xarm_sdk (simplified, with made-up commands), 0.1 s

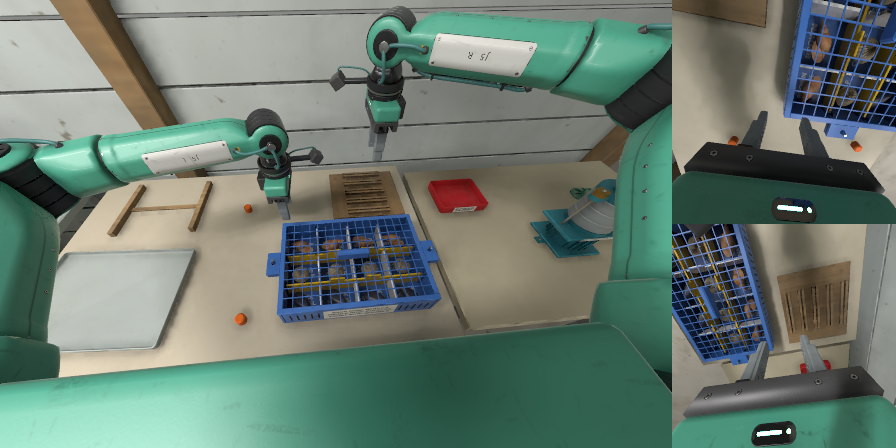R 590 -143 264, 1 0 -100, 100 -1 1, 47. L 535 87 137, 0 0 -100, -100 2 0, 48. Base. Camera 128 -7 577, 61 -6 -79, -9 -100 0
right.set_servo_cartesian([589.9, -142.9, 264.0, 179.2, 0.2, 89.5])
right.set_gripper_position(361)
left.set_servo_cartesian([535.0, 87.0, 136.5, 179.8, -0.2, -91.4])
left.set_gripper_position(368)
base.move(0.0, 0.0, 0.0)

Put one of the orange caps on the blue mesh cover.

right.set_servo_cartesian([550.2, -95.0, 246.4, 179.8, 0.2, 89.0])
left.set_servo_cartesian([575.7, 138.6, 135.9, 179.9, 0.0, -91.5])
